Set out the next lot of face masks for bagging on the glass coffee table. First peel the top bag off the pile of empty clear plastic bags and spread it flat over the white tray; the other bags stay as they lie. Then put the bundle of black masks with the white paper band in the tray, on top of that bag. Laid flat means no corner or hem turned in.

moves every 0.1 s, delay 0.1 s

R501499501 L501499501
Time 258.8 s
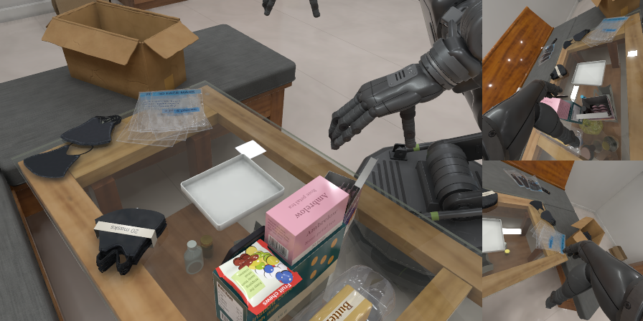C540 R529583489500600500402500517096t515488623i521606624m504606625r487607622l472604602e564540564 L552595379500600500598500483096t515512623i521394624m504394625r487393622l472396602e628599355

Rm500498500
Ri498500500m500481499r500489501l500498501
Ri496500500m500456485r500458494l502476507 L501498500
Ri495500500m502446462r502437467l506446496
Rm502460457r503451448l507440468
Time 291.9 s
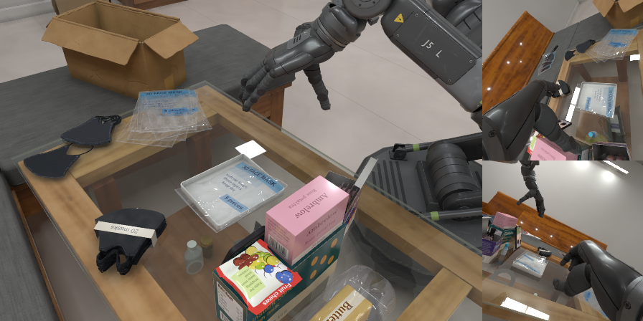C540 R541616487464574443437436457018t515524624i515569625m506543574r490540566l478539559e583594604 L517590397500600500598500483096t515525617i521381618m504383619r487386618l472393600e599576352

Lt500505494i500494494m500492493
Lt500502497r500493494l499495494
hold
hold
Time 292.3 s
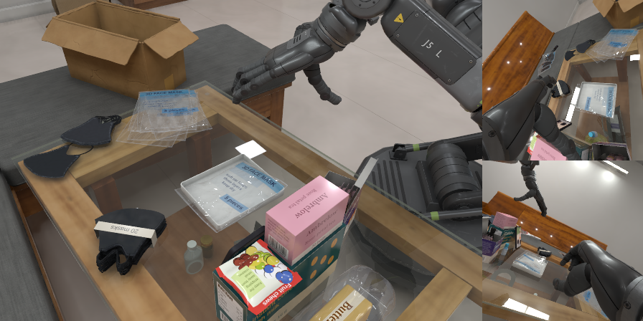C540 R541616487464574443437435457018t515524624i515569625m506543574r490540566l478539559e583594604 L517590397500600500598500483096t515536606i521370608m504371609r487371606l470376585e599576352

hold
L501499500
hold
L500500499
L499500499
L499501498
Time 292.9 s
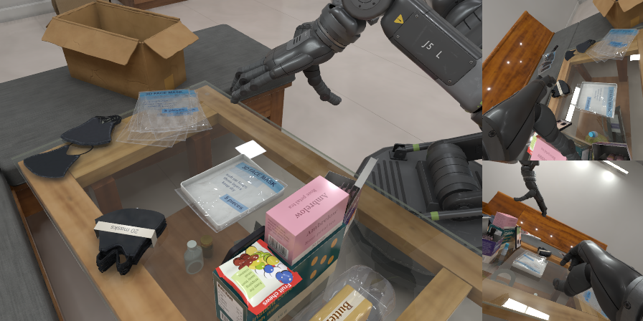C540 R541615487464574443437435457018t515524624i515569625m506543574r490540566l478539559e583594604 L517590397500600500598500483096t515536606i521370607m504370608r487369604l469375584e599576352

L499501498
L499501498
L499501498
L499502497500500501500e500504500
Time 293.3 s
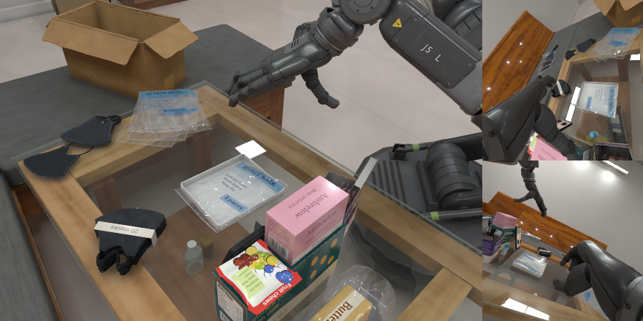C540 R541615487464574443437435457018t515524624i515569625m506543574r490540566l478539559e583594604 L516591396500600500598500483096t515536606i521370607m504370608r487369604l469375584e599576352

L498503497e500505500
L497503497e500503500
L497502498501501500500e500500500
L498503498e500500501
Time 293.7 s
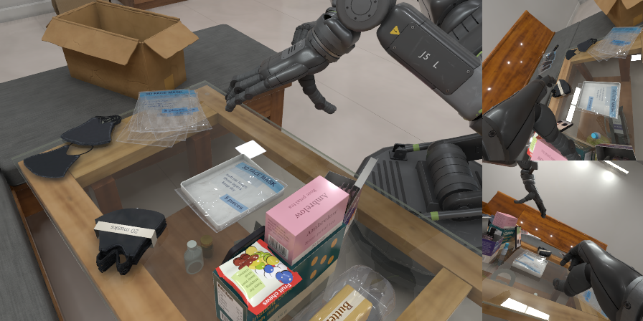C540 R541615487464574443437436457018t515524624i515569625m506543574r490540566l478539559e582595604 L515592395500600501598501483096t515536606i521370607m504370608r487369604l469375584e599578352

L497505498e500501501
L496505498500501501500e500501501
L495504499e499500501
L495504500500501501500e499500501
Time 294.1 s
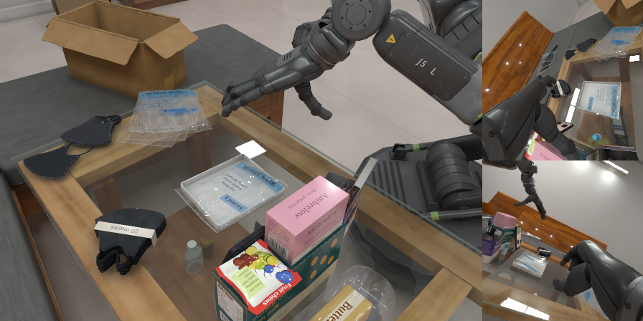C540 R541616487464574443437436457018t515524624i515569625m506543574r490540566l478539559e582594604 L513595394499600501598501481096t515536606i521370607m504370608r487369604l469375584e600578352

L494505501500502501500e498499501
L494506501e498498501
L494506502500502500500e497497500
L493505503500502500500e496497500
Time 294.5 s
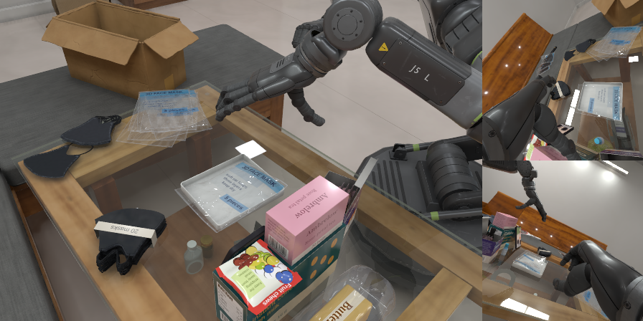C540 R541615487464574443437435457018t515524624i515569625m506543574r490540566l478539559e582594604 L511598394499600502598502479096t515536606i521370607m504370608r487369604l469375584e599578352

L493505504500503501500e495496501
L492505505499503501500e495496501
L492504505499504501500e493495502
L491505506499504501500e492494502
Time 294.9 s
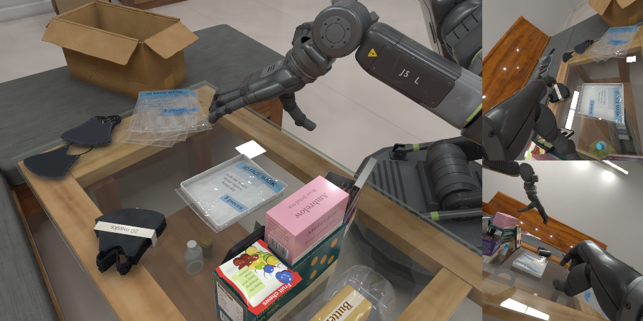C540 R541615487464574443437435457018t515524624i515569625m506543574r490540566l478539559e583594604 L507600395498600501597502475096t515536606i521370607m504370608r487369604l469375584e598576352

L491504507499504501500e492493502
L491503508498504501500e491492503
L491502508498504501500e490492503
Re501500500 L491502508497504502500e475541509
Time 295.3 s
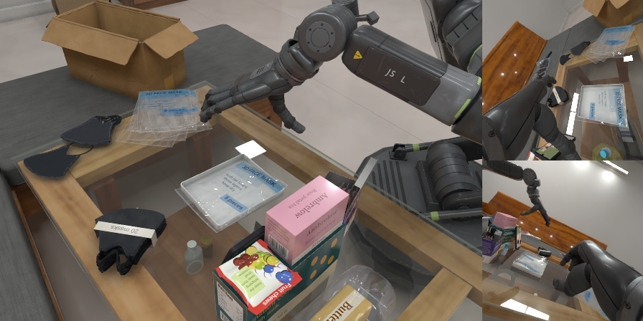C540 R541615487464574443437435457018t515524624i515569625m506543574r490540566l478539559e583594604 L503602397497600499595502469096t515536606i521370607m504370608r487369604l469375584e594574353

L491501508497504502500e486505503
Re501500500 L490502508496504502500e474542509
Re500500500 L488502509496505502500e473539510
Re500501500 L489502508495505502500e475535509
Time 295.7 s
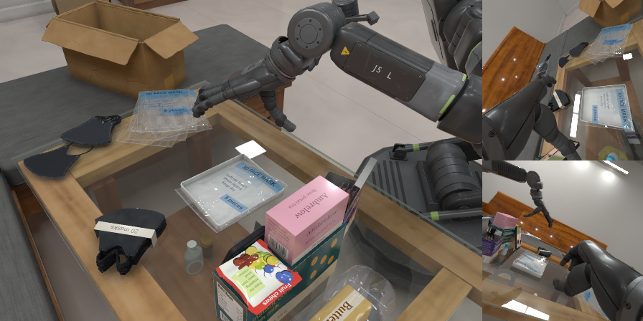C540 R541615487464574443437435457018t515524624i515569625m506543574r490540566l478539559e584594604 L499602400496600495594502465096t515536606i521370607m504370608r487369604l469375584e590573354

L491498506495504503500e489497503
Re500500500 L493496504496504503500e484523506
Re500500500 L493496503496503502500e484521506
L493498503495503502500e490496503
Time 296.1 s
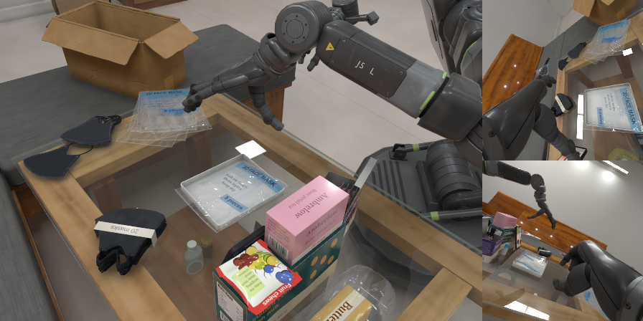C540 R541615487464574443437435457018t515524624i515569625m506543574r490540566l478539559e584594604 L495602402493599489591502459096t515536606i521370607m504370608r487369604l469375584e585574356

Re498501500 L493495502495503503500e487511505
L494493501495503502500e488510505
L495497500495502501500e490507504
R501499500 L494495498494502502500e493496503
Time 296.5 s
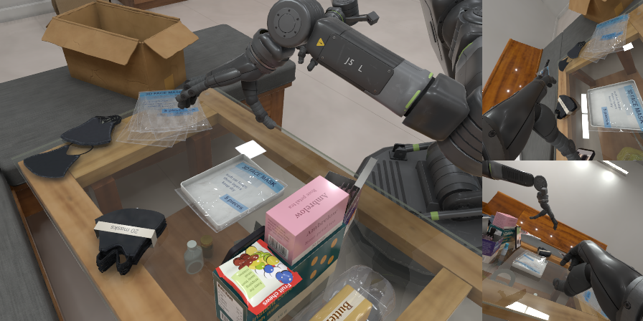C540 R541616487464574443437436457018t515524624i515569625m506543574r490540566l478539559e583594604 L492602402490598483589501455096t515536606i521370607m504370608r487369604l469375584e581576358

L495492498494501502500e496490502
L496493497495501502500e496490502
L496494497495501502500e498491501
L497495496495501501500e498492501
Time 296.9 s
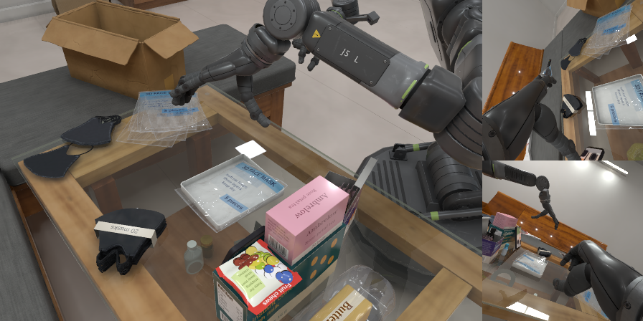C540 R541615487464574443437435457018t515524624i515569625m506543574r490540566l478539559e583594604 L489600401487596476589500454096t515536606i521370607m504370608r487369604l469375584e579573359

L497494497496501501500e498492501
L498494496496501501500e498493501
L498495496497500501500e499494501
L498495496497500501500e498494501
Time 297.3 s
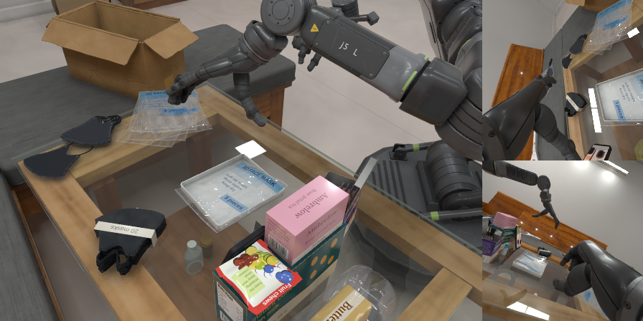C540 R541616487464574443437436457018t515524624i515569625m506543574r490540566l478539559e583594604 L488598399486594470588499453096t515536606i521370607m504370608r487369604l469375584e579570359

L499495497497500501500e499494501
L500496497497500501500e499496500
L500496498498500501500e499497501
L500497498e499498500
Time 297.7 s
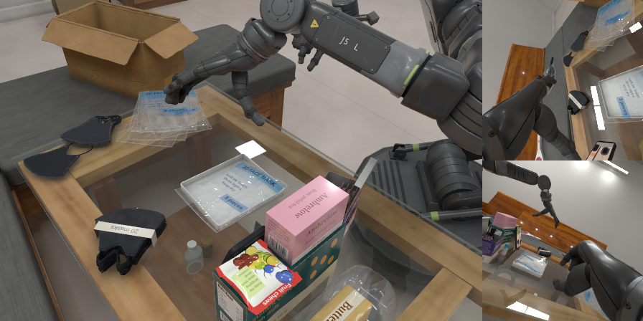C540 R541616487464574443437435457018t515524624i515569625m506543574r490540566l478539559e583594604 L487597397485593467588498453096t515536606i521370607m504370608r487369604l469375584e579568359

L500497499499500501500e499497500
hold
hold
L493504499498501501500
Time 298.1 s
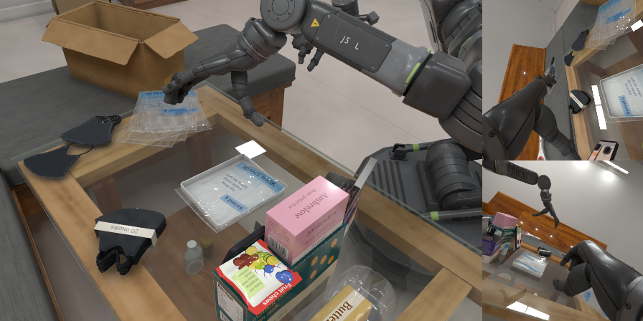C540 R541615487464574443437435457018t515524624i515569625m506543574r490540566l478539559e583594604 L487597396484593466588498453096t515536606i521370607m504370608r487369604l469375584e579567359

L483511498497503502500
L471520497494505503500
L462526496493506504500
L456530495492506505500
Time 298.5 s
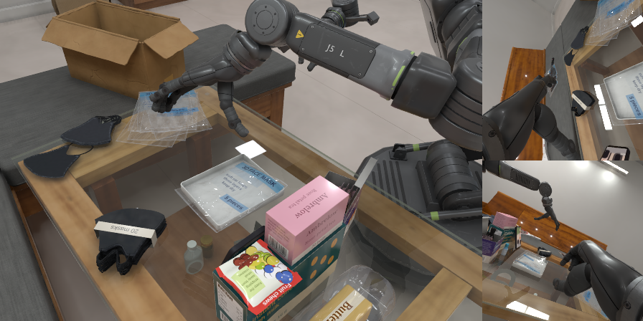C540 R541615487464574443437436457018t515524624i515569625m506543574r490540566l478539559e583594604 L478602395480590462586498449096t515536606i521370607m504370608r487369604l469375584e576567361

L455532494492506505500
L457534493492506505500
L458537492493506505500
L461540491495504504500e471504524
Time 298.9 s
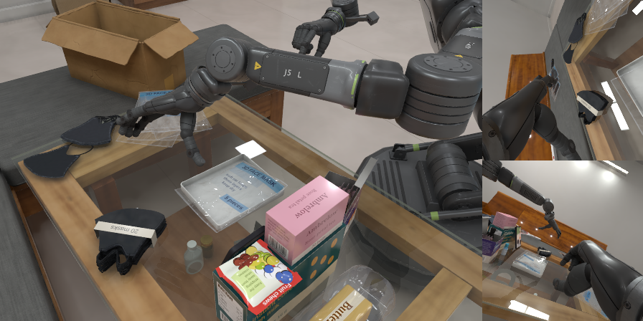C540 R541615487464574443437436457018t515524624i515569625m506543574r490540566l478539559e583594604 L460616392472584455582497442096t515536606i521370607m504370608r487369604l469375584e565568367

L464542489e469504528
L468541488499501502500e469507530
L473538489e472513530
L480530491e478516525
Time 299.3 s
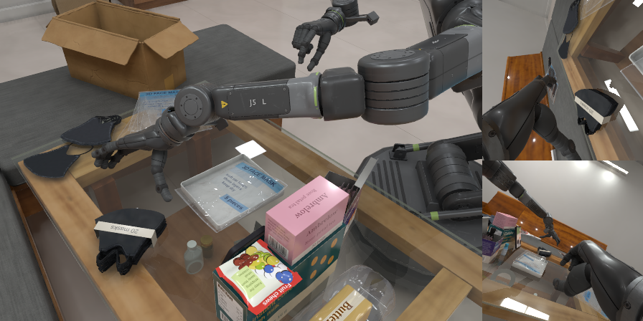C540 R541615487464574443437435457018t515524624i515569625m506543574r490540566l478539559e583594604 L445633387468582453580497440096t515536606i521370607m504370608r487369604l469375584e554570377

L486520494
L494510497
hold
hold
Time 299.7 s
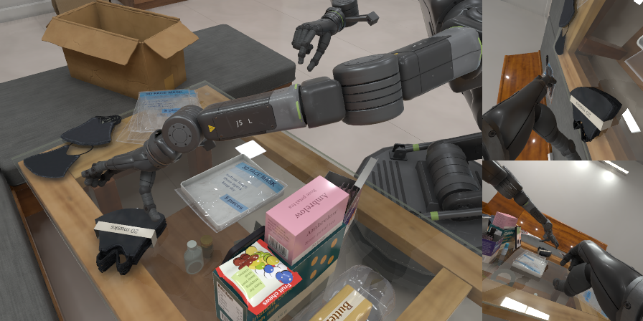C540 R541616487464574443437436457018t515524624i515569625m506543574r490540566l478539559e583594604 L440641385468582453580497440096t515536606i521370607m504370608r487369604l469375584e548575384

hold
hold
L498507500499501500500
L495515498
L493523498499501500500
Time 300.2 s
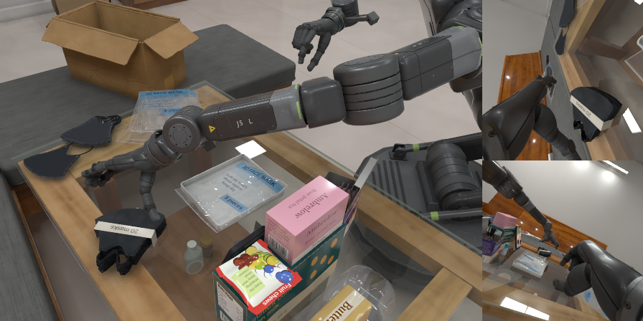C540 R541615487464574443437435457018t515524624i515569625m506543574r490540566l478539559e583594604 L440641385467582453580497440096t515536606i521370607m504370608r487369604l469375584e548576385

L493526498499501500500e488522522
L495524499e487515525
L497520499499501501500e487509524
L499516500e489507523
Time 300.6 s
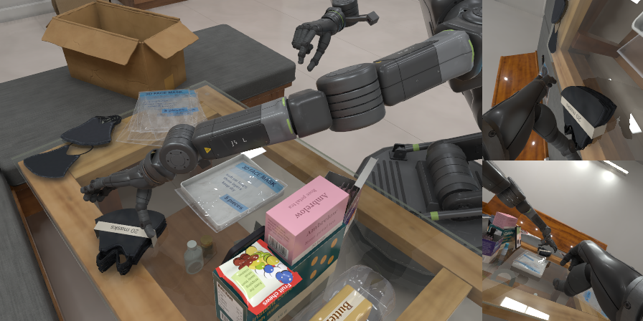C540 R541615487464574443437436457018t515524624i515569625m506543574r490540566l478539559e583594604 L436652384467582452579496439096t515536606i521370607m504370608r487369604l469375584e543583392

L500515500e490508522
L501510501e492507519
L502505501e495506512
hold
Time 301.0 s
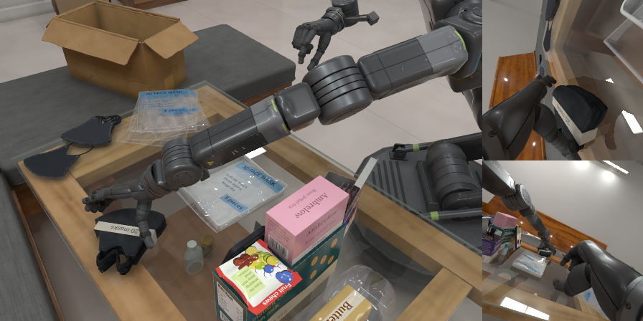C540 R541616487464574443437436457018t515524624i515569625m506543574r490540566l478539559e583594604 L436659383466581452579496438096t515536606i521370607m504370608r487369604l469375584e540585400

hold
hold
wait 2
Lt500497504i500506505m500504504r500504504l501503504
Lt500491508i500511509m500509508r500509508l502507508
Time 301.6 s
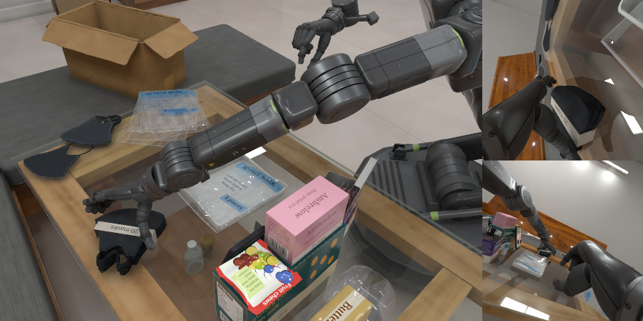C540 R541615487464574443437436457018t515524624i515569625m506543574r490540566l478539559e583594604 L436660383466581452579496438096t515536606i521370607m504370608r487369604l469375584e539585401

Lt500488509i500514510m500512509r500511510l502510510
Lt500490507i500514509m500512509r500512509l502511510
Lt500492505i500513508m500512508r500513508l501510508
Li500511506r500513507l500510508
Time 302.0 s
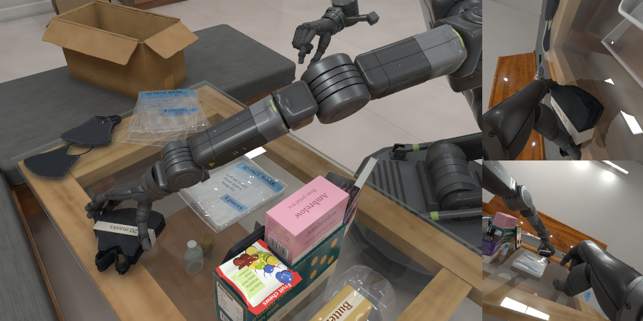C540 R541615487464574443437435457018t515524624i515569625m506543574r490540566l478539559e583594604 L436659383466581452579496438096t515526615i521385618m504382618r487381615l472386595e539585401

L502499501t500502499i500500499m500499498r500501500l500503502
Li500500499r501500500
Lt499500499i500498498m500497498
Lt500496501i500504502m500504502r501501500l500502502
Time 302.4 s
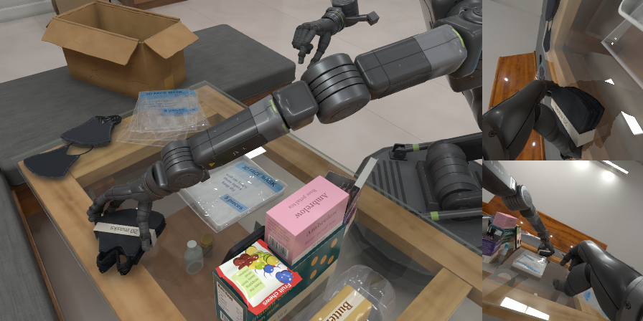C540 R541616487464574443437436457018t515524624i515569625m506543574r490540566l478539559e583594604 L436660384466581452579497438096t515526616i521389621m504385619r487387618l472393600e539585401

Lm500505503r500502501l500503503
Li500504502
Lt500497502i500504502m500503502r500501500l500503502
Lt499497502i500504502r501502501
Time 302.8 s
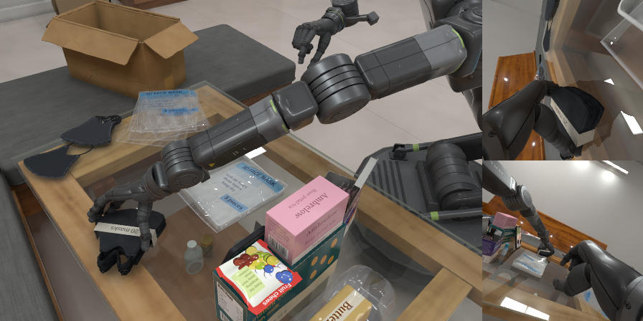C540 R541615487464574443437435457018t515524624i515569625m506543574r490540566l478539559e583594604 L436660383466581452579497438096t516523616i521391622m504387621r487387619l472395602e539585401

L502491501i500505502m500503501
L504482501t499496501i500505502m500503501r500501500l500501501
L507471502500497501500r500501500
L511466503500494501500e501456498
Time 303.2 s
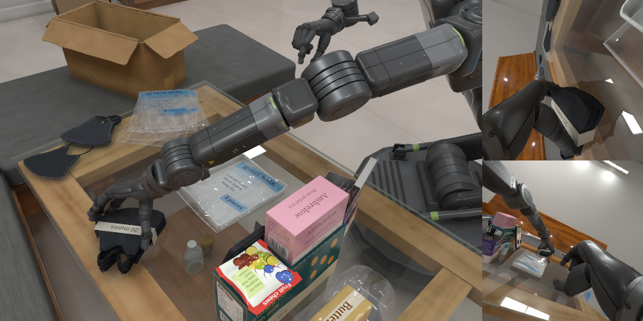C540 R541616487464574443437436457018t515524624i515569625m506543574r490540566l478539559e583594604 L436657384466581452579496438096t516522618i521392623m504389622r488389619l472397603e540581400

L513468503500492500500e500457506
L512475502500492500500e500467509
L508484501500494500500e500481507
L504492501e500494504
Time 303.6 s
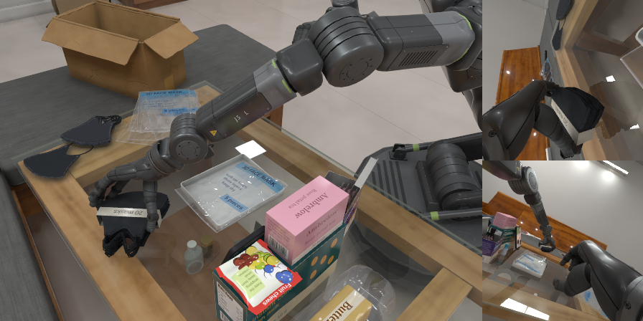C540 R541615487464574443437435457018t515524624i515569625m506543574r490540566l478539559e583594604 L440646384470581449584497446096t515520618i521392623m504390623r487389619l472398603e540564400

L502497501e499502501
Le499503501
Lt499497502i500506502m501502501l500501501
hold
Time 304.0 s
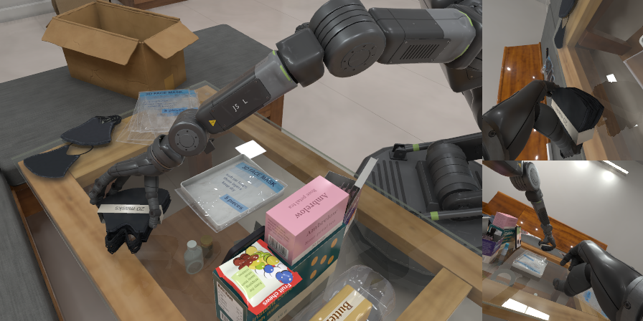C540 R541616487464574443437436457018t515524624i515569625m506543574r490540566l478539559e583594604 L441644384471581449585497448096t515520618i521393623m504390623r487389619l472398603e540561401

hold
Lt499496501i499505502m500503501e499505499
Le501506496
L502498501e501507494
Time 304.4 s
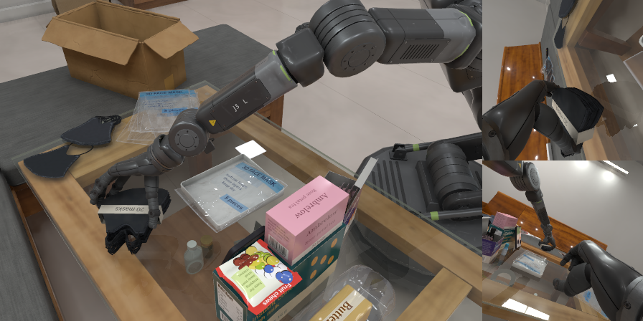C540 R541615487464574443437435457018t515524624i515569625m506543574r490540566l478539559e583594604 L441644384471581449585497448096t515520619i522394624m505391624r487389619l472400605e540561401

Lm500501500e501507493
Le502508492
Lm500501500e502509491
Le504509490
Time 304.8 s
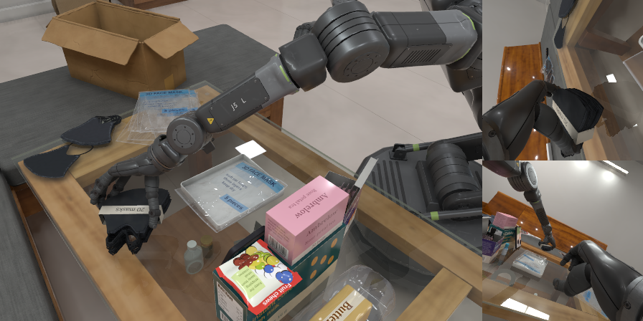C540 R541616487464574443437436457018t515524624i515569625m506543574r490540566l478539559e583594604 L441645384471581449585497448096t515520619i521394624m504393624r487389619l472400605e541563398

Le503512489
Le504513488
Le504514489
Le504515489
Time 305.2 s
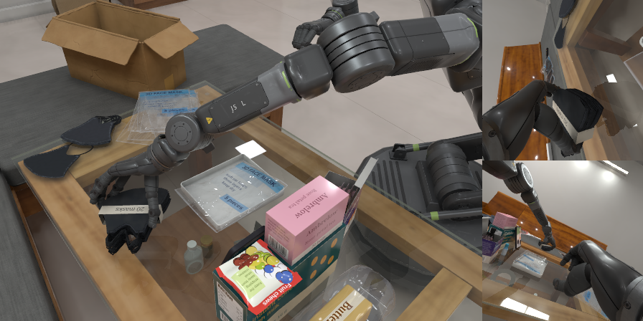C540 R541615487464574443437435457018t515524624i515569625m506543574r490540566l478539559e583594604 L441644384471581449585497448096t515519619i521395625m504394624r487389619l472400605e543566393

Le504515490
Le504517490
Le504516492
L504497503500498500500e502510495
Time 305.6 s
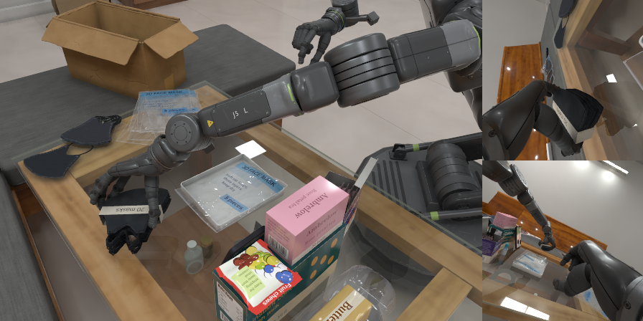C540 R541616487464574443437436457018t515524624i515569625m506543574r490540566l478539559e583594604 L441645384471581449585497448096t515519619i521396625m504394624r487389619l472400605e546571388

L508497505500494500500t501496501m500502501l500501500e500498500
L514497508499490500500e500489502
L519496510499487500500t500495502i500504501m500502501
L522496511500485500500
